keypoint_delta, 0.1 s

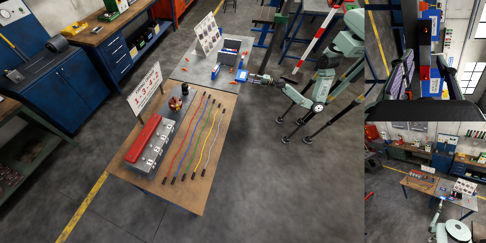R 546 933 1095, -92 -1 38, 1 -100 0, 46. Base. Camera 947, -6 82 57, 100 7 0

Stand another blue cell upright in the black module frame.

R484500507499500501499500500
